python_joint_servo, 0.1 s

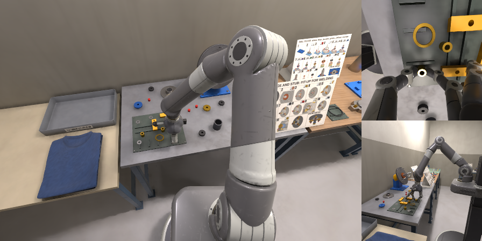R joints 6 43 36 119 139 -37 -109, 495 193 893, 5 1 -100, 100 8 5, 16, tips 0 -20 176, 30 112 168, 0 19 178, -30 113 166. Torso joints 834. Base. Head 0 54. Camera 13 157 1694, 59 0 -81, 0 -100 0
arm.servo_j([0.112, 0.744, 0.629, 2.074, 2.420, -0.645, -1.895])
arm.gripper.move(0.016)
arm.move_thumb(0.000, -0.020, 0.176)
arm.move_index(0.030, 0.112, 0.168)
arm.move_middle(0.000, 0.019, 0.178)
arm.move_ring(-0.030, 0.113, 0.166)
torso.move(0.834)
base.move(0.000, 0.000, 0.000)
head.move(-0.001, 0.940)

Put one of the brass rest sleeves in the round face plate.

arm.gripper.move(0.001)
arm.move_thumb(0.000, -0.012, 0.172)
arm.move_index(0.030, 0.107, 0.171)
arm.move_middle(0.000, 0.005, 0.173)
arm.move_ring(-0.030, 0.105, 0.171)
